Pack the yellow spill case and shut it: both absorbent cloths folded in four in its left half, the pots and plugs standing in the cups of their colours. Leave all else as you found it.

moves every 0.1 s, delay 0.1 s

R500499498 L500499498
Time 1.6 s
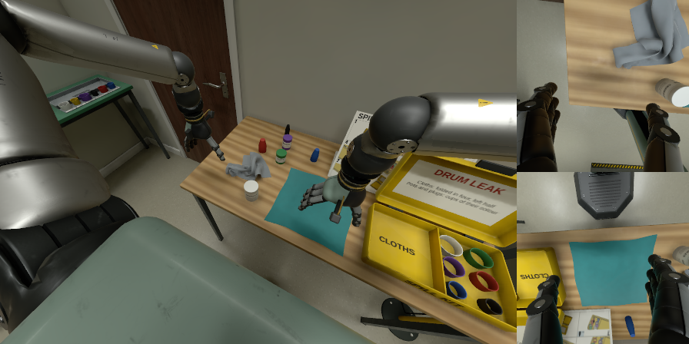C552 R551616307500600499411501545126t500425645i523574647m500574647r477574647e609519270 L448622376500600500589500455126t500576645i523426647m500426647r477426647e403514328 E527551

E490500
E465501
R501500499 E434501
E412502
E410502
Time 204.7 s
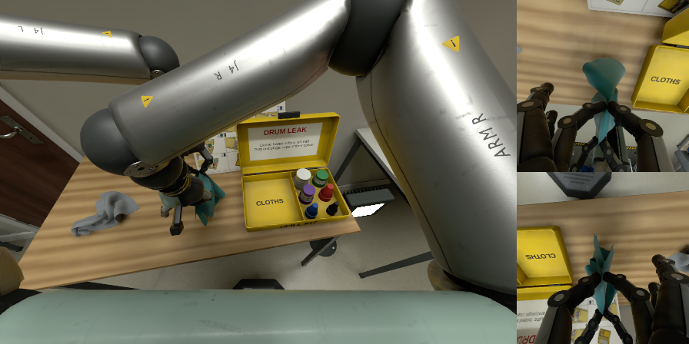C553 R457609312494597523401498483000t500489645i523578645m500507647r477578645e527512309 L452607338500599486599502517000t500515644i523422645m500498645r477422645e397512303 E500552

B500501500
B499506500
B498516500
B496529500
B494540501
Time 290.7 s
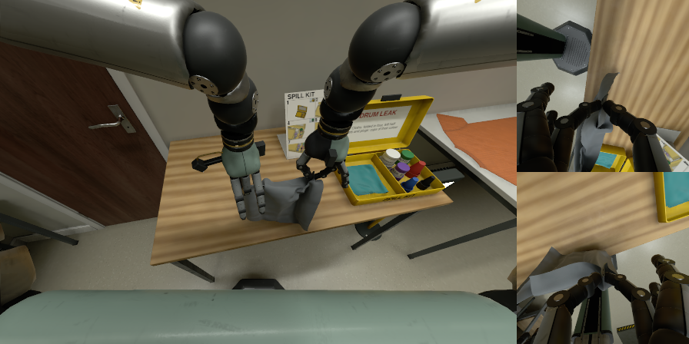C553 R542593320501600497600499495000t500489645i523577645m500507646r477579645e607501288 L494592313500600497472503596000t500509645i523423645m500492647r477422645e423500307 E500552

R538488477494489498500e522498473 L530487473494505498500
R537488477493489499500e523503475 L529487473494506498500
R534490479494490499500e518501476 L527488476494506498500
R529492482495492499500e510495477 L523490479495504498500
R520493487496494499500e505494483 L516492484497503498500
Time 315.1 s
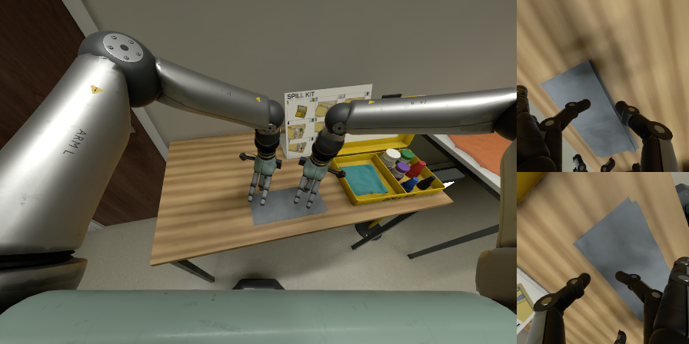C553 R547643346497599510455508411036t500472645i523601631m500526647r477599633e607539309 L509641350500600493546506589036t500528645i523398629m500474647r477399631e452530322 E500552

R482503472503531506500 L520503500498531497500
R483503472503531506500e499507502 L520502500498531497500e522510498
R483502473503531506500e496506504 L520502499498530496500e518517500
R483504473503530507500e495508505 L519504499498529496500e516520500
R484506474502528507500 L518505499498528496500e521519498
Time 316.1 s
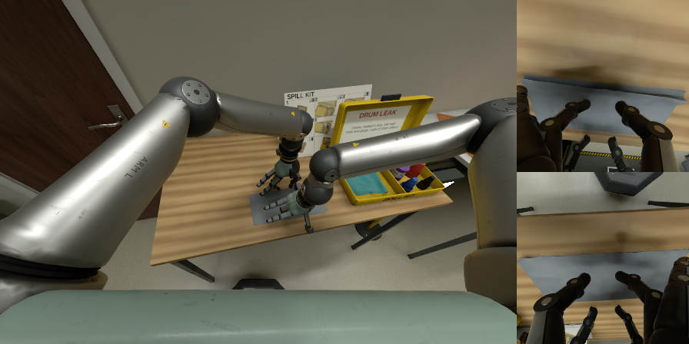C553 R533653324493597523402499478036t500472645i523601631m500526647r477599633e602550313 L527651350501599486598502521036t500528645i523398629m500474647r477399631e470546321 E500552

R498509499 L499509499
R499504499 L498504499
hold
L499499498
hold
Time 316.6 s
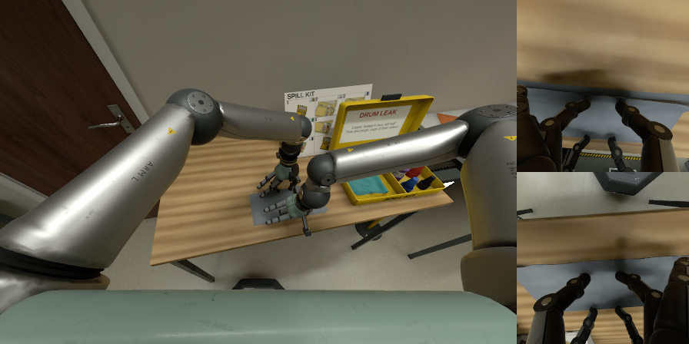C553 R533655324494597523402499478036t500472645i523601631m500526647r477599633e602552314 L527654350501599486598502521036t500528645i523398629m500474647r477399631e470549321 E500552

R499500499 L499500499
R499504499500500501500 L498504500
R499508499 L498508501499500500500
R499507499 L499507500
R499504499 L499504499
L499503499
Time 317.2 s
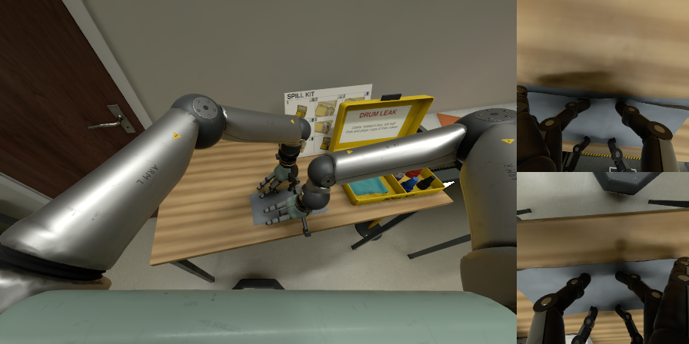C553 R533657324493597523402498478036t500473645i523601631m500526647r477599633e602554313 L527656351501599485598502521036t500528645i523398629m500474647r477399631e471551321 E500552

R499503499 L499504498
R499502499
Rt500501501i500502498m500498500 Lt500499500m500502500r500498498
Rt500504501m500495500 L498503498t500496500m500505500
hold
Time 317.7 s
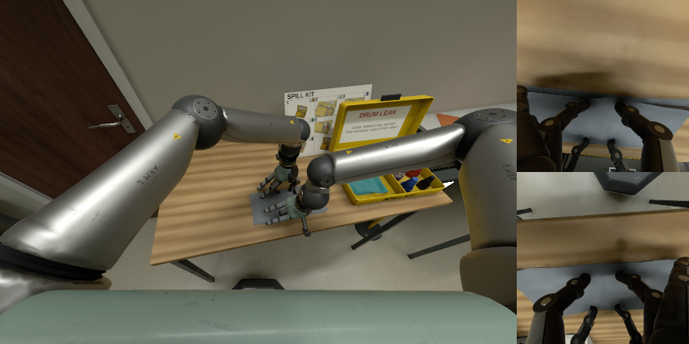C553 R533657325493597523402498478035t500473645i523601631m500526647r477599633e602554314 L527657351502599486598501521035t500527644i523398629m500474647r477399631e471551321 E500552

Rt500505500i500502498m500495500 Lm500505500
Rt500505500m500495500 Lt500496501m500505500
Rt500506500m500495500 Lm500505500
Rm500494500 Lt500496500m500505500
R498502498t500505500m500494500 L497503498t500495500m500505500
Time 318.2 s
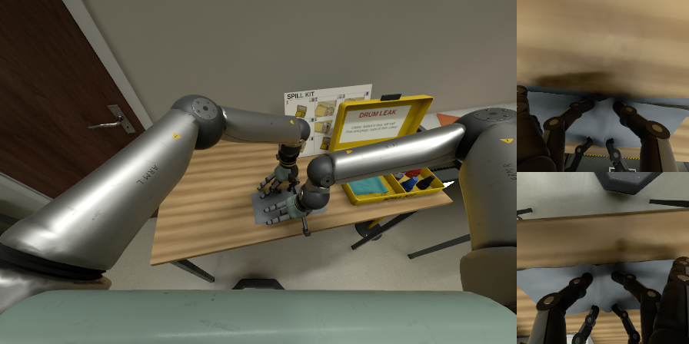C553 R533657325493597524402499478025t500477645i523600631m500519647r477599633e602554314 L527657351502599486598501521025t500524645i523398629m500481647r477400631e471551321 E500552

Rt500505500m500494500 Lm500505500
Rt500505500m500494500 Lt500496500m500505500
Rt500505500m500494500 Lt500496500m500505500
Rt500505500m500494500 Lt500496500m500505500
Rt500505500m500494500 Lt500496500m500505500
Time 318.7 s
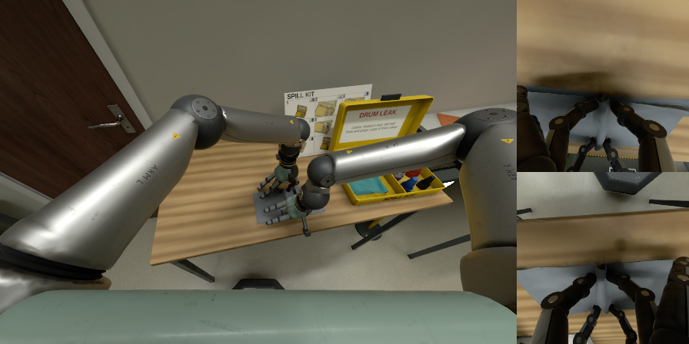C553 R533657325493597523402498478011t500483645i523600631m500511647r477599633e602554314 L527657351502599486598501521014t500519645i523398629m500488647r477400631e471551321 E500552

Rt500505500m500494499 Lt500496500m500505500
Rt500505500m500493499 Lt500496500m500505500
Rt500502499m500494498 Lt500496500m500505500
Rt500507497i500501499m500488494r500502498 Lt500496500m500505500
Rt500512495i500497502m500482491r500499501 Lm500506500
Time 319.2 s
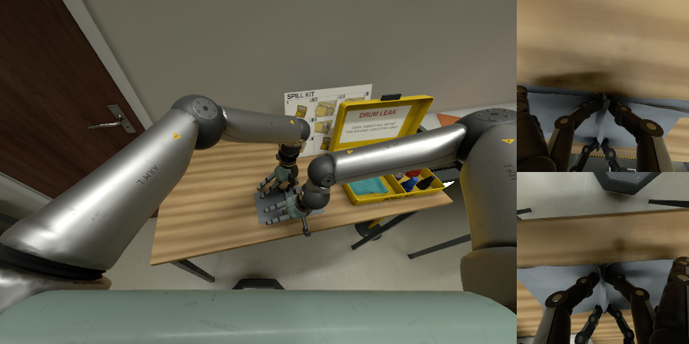C553 R533657325493597523402498478002t500486645i523600631m500506647r477599633e603554314 L527657351502599486598502521005t500516645i523398629m500493647r477400631e471551321 E500552

Rt500514494i500494505m500480489r500495504 Lt500498499m500504498r500498498
Rt500513495i500493505r500494504 Lt500493497i500503503m500512494r500500499
R499503499i500495503r500494504 L499503499t500488495i500506505m500519490r500503503
Ri500496502r500494504 L498502499500500500500t500487495i500506505m500520490r500506504
Ri500494504r500493504 Li500506505m500519490r500506505
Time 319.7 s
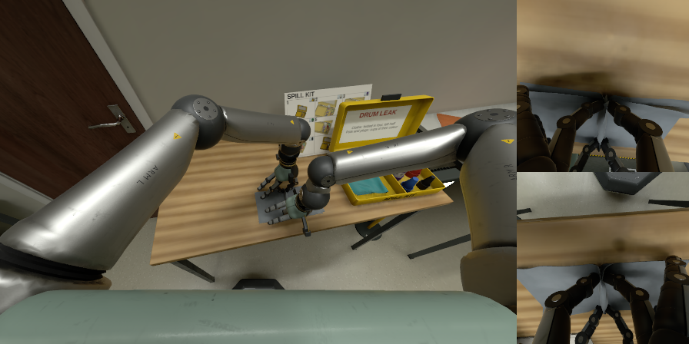C553 R533657325493597523402498478000t500487644i523591639m500505646r477591638e603554314 L527657351501599486598502521001t500514644i523401632m500496646r477403634e471551321 E500552

Ri500493504r500493504 L498502499i500506505r500506505
Ri500493504r500494503 Li500507505r500507504
Ri500496502r500494503 Li500507505r500504503
Ri500496502r500495503 Li500507504
Ri500496502r500495502 Li500506504
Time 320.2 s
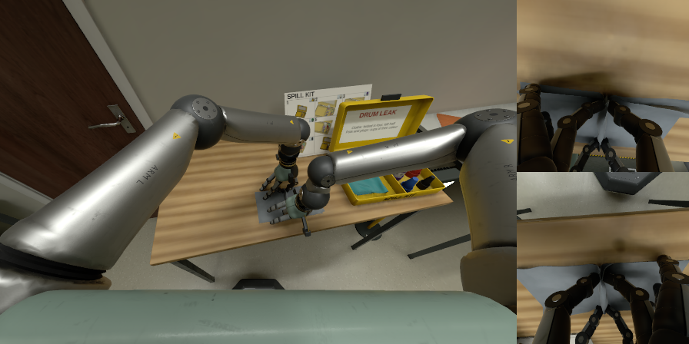C553 R533657325493597523402498478000t500487644i523583643m500505646r477583643e603554314 L527657351502599486598501521000t500514644i523409639m500496646r477413641e471551321 E500552

Li500505503
R499502499i500497501 Li500505503
Li500502501
R499501499 L498501499i500502501
R499500498i500499500 L498500499
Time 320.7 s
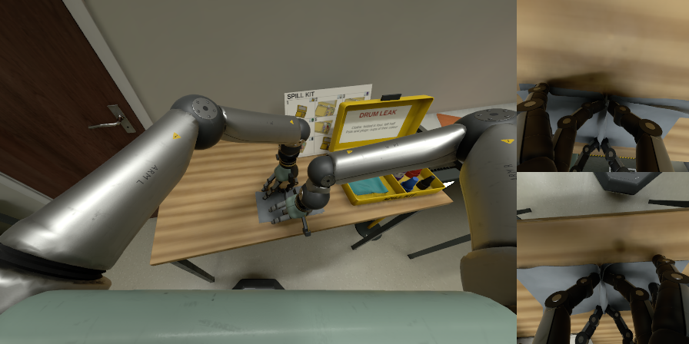C553 R533657325493597523402498478000t500487644i523578645m500505646r477578645e603554314 L527657351502599486598501521000t500514644i523417643m500496646r477411640e471551321 E500552

R499499498 L498499499
R499498499 L498498499i500501500
R499497499 L499497499
R499496498t500509497m500486494r500499500 L499496498i500502501
R499493498t500506498m500491496 L499493498i500503501
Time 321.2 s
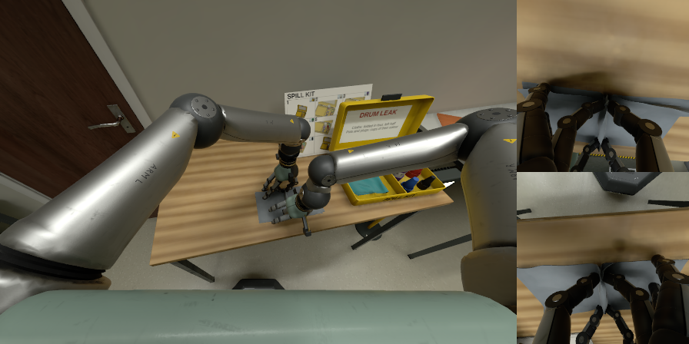C553 R533656324493597523402498478000t500487645i523577645m500505647r477578645e603553313 L527656350501599486598502521000t500514644i523419644m500496646r477411640e470550321 E500552

R499490499i500502500r500501500 L498490499
R498486499i500502499r500502499 L499486499
R498484499i500502499r500502499 L499484499i500501501
R499486499r500502499 L499486499
R500490499 L498490499
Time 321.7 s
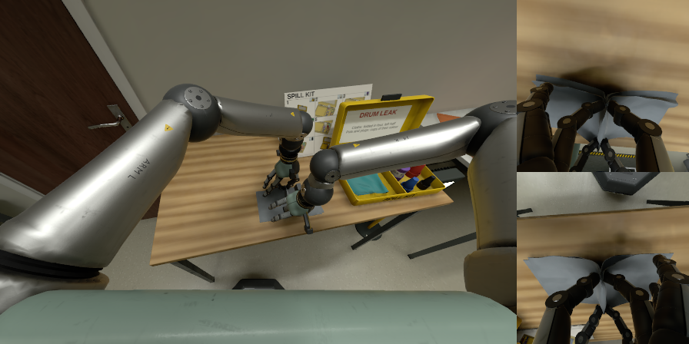C553 R532650324492597523402498478001t500487645i523579644m500505647r477579644e603550313 L527650351501599486598502521000t500514644i523421645m500496646r477411640e469547321 E500552

Li500501500
L499498499i500500499
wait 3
Li500501501
hold
R498500498
hold
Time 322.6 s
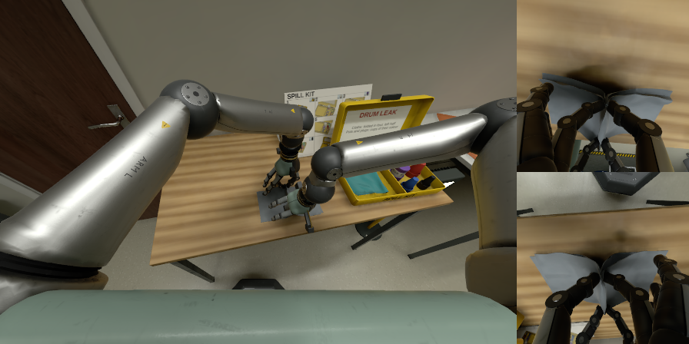C553 R533649324493597523402498478001t500487645i523580644m500505647r477580644e604548312 L527648351501599486598502521000t500514644i523422645m500496646r477411640e469545321 E500552

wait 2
Rt500505498i500503499m500493496r500503499
Rt500500499i500511494m500501498r500512494
Rt500496500i500518489m500509500r500515491
Rt500494500i500516489m500511500r500513491
Rt500494501i500512491m500511501r500512491
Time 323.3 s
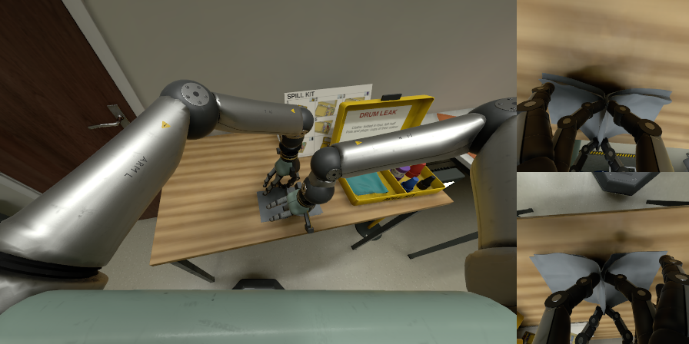C553 R532649324493597523402498478004t500486644i523589639m500508646r477590639e603548313 L527648351501599486598502521000t500514644i523423646m500496646r477411640e469545321 E500552

Ri500508494m500506500r500509493
Rt500499500m500502500
hold
R499502499
R499506500
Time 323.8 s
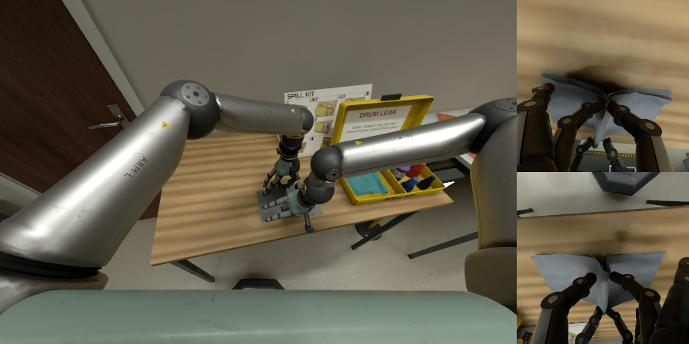C553 R532649324493597523402498478018t500482645i523603629m500517646r477602630e603548313 L527648351501599486598502521000t500514644i523423646m500496646r477411640e469545321 E500552

R499508500
R499508500
R499506499
hold
hold
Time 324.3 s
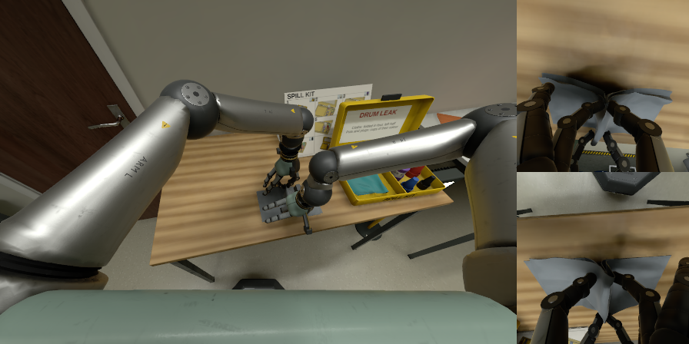C553 R532653324493597523402498478018t500482645i523603629m500517646r477602630e603551313 L527648351501599486598502521000t500514644i523423646m500496646r477411640e469545321 E500552

Rt500502500m500498500
Rt500505500m500495500
hold
Rt500505500m500495500
Rt500505500m500495500
Rt500505500m500495500
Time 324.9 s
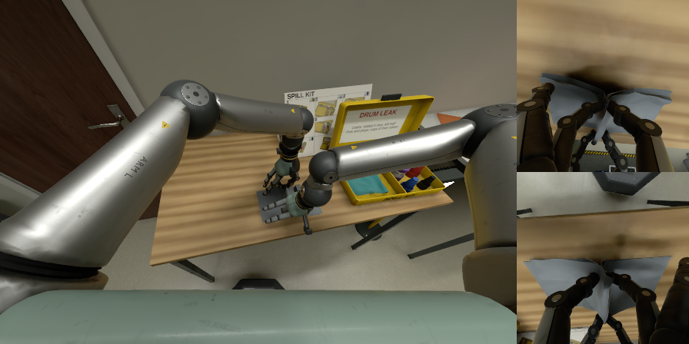C553 R532653324493597523402498478007t500487645i523603629m500511647r477602630e603552313 L527648351501599486598502521000t500514644i523423646m500496646r477411640e469545321 E500552

Rt500505500m500495500
Rt500505500m500495500
Rt500505500m500494500
Rt500506499m500493499
Rt500503498m500496498
Rt500509496i500498502m500487494r500498501
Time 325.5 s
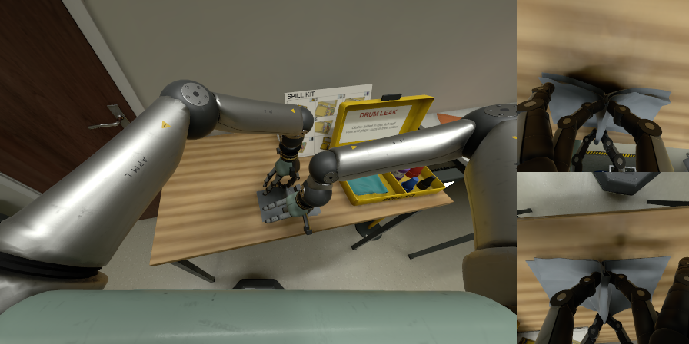C553 R532653324493597523402498478002t500490646i523603629m500509648r477602630e603552313 L527648351501599486598502521000t500514644i523423646m500496646r477411640e469545321 E500552

Rt500514494i500495504m500480491r500495504
Rt500517492i500494505m500476488r500494505
Ri500494505r500494505
Ri500494505r500494505
Ri500494505r500493505
Ri500493505r500493504
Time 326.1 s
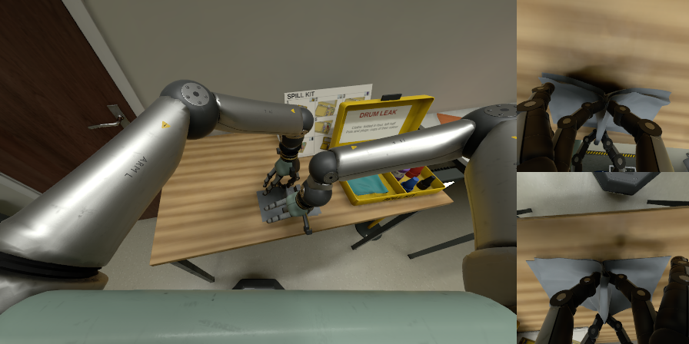C553 R532653324493597523402498478000t500490646i523595636m500509648r477594636e603552313 L527648351501599486598502521000t500514644i523423646m500496646r477411640e469545321 E500552

Rr500493504
R499498499r500493504 L498498498
R496493499i500497502r500493504 L495493498
R492486499i500497502r500493504e493490504 L492486499
R486477497r500494503e488482506 L487477499
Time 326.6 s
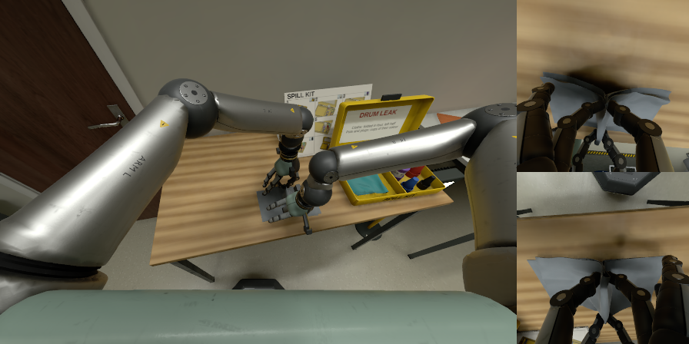C553 R531651324492597523402498478000t500490646i523588640m500509648r477583643e602549313 L526646350501599486598502521000t500514644i523423646m500496646r477411640e467543321 E500552

R481470497e485478507 L481471498
R477469497r500497501e481477508 L477469498
R473470496 L474471498
R468476496e467479511 L469477498
R463484496e459478511 L464484497499501500500
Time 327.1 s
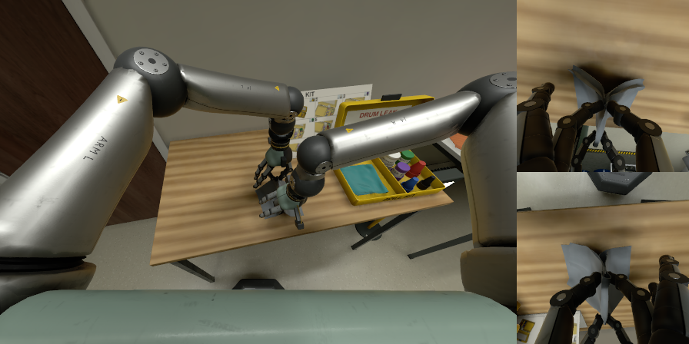C553 R522638324493597523402498478000t500490646i523586642m500509648r477578645e593540317 L516633350501599486598502521000t500514644i523423646m500496646r477411640e456533323 E500552

R460488497500501500500e455481509 L461488497
R458491496e457489508 L460490497500501500500
R458491495e459494506 L460490497
R460491496500501500500e458487502 L461491497500501500500
R460491496e457483498 L461491497500502500500
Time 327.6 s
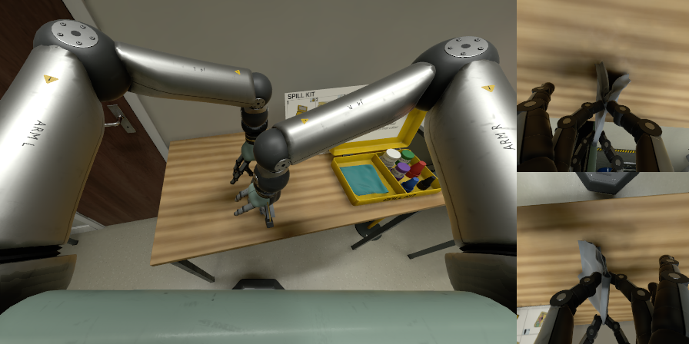C553 R499631322493597523402498480000t500490646i523586642m500509648r477577645e564529322 L494626349502599486598501520000t500514644i523423646m500496646r477411640e432525321 E500552

R459491496e460488497 L461491497
R460491495500501501500e463495496 L461491497500501501500
R461491496e466499496 L461491497
R463492496500501500500 L464490497
R466493496 L468492497500501500500
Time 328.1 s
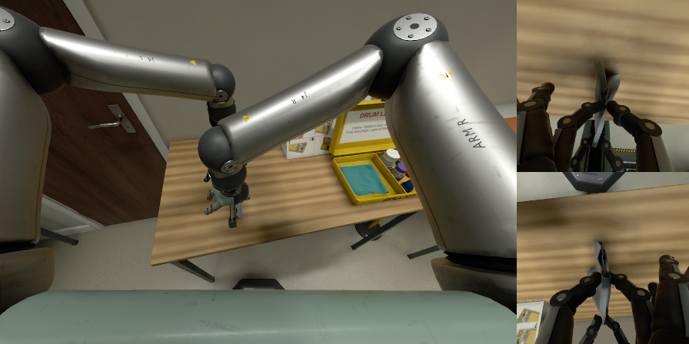C553 R479627321494597524402498482000t500490646i523586642m500509648r477577645e547525320 L474622349501599486598502517000t500514644i523423646m500496646r477411640e418522317 E500552

R475494497 L476494498
R485495498 L485496499
R495498498 L495497499
hold
hold
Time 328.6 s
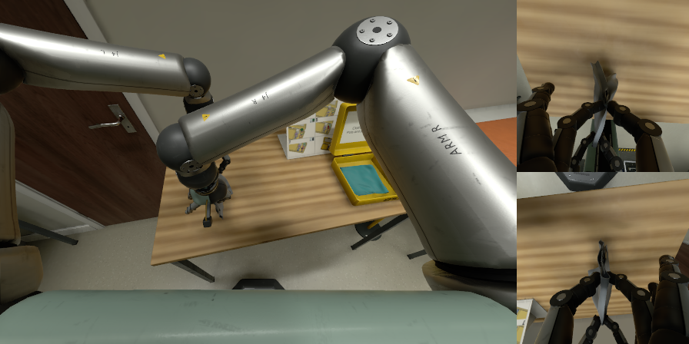C553 R467624321494597524402499482000t500490646i523586642m500509648r477577645e536526318 L463619348501599486599501517000t500514644i523423646m500496646r477411640e409520313 E500552

R501499499
hold
hold
R502499499 L501498500
R503499499 L502498500
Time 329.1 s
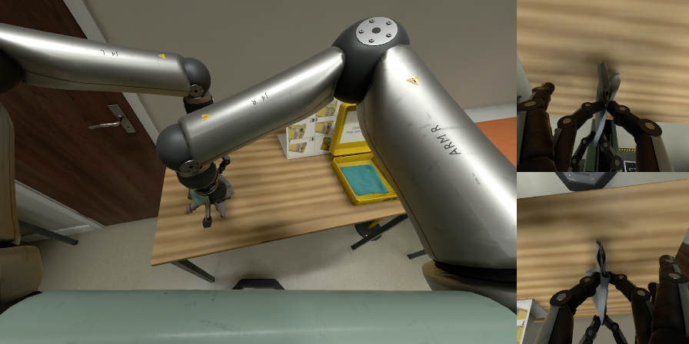C553 R467624321494597524402498482000t500490646i523586642m500509648r477577645e536525318 L463619348501599486599502517000t500514644i523423646m500496646r477411640e409520313 E500552

hold
L502499499
hold
hold
hold
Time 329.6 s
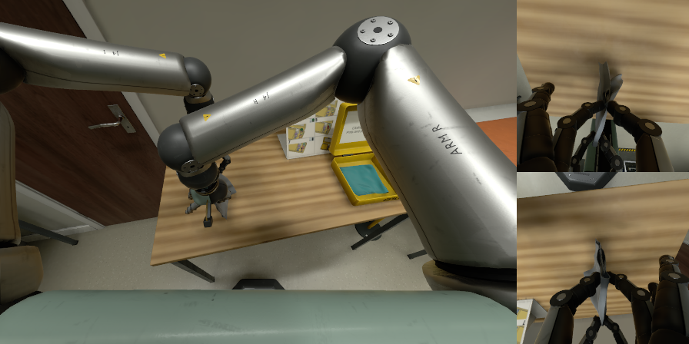C553 R467624321494597524402498482000t500490646i523586642m500509648r477577645e536525318 L463619348501599486599502517000t500514644i523423646m500496646r477411640e409520313 E500552

hold
hold
hold
hold
hold
